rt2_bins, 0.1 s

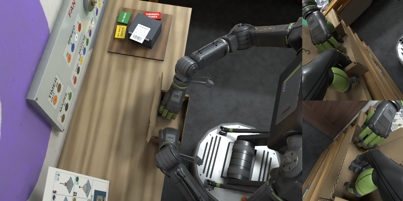R 426 28 819, 11 1 -99, 1 100 1, 32, tips 15 22 125, 21 69 126, 4 69 125, -13 70 121, -28 72 109. L 395 166 823, 6 1 -100, -14 99 0, 7, tips 16 -39 121, 21 -60 123, 4 -62 123, -12 -63 121, -28 -65 109. Base. Camera 378 484 1973, 12 -38 -92, -95 -31 1

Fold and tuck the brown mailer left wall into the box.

0 128 128 128 128 128 128 171 128 128 128 128 128 128 128 128 128 128 128 128 128 128 128 130 128 127 128 128 128 255 128 128 128 128 128 128 128 129 128 128 128 128 128 129 128 128 128 128
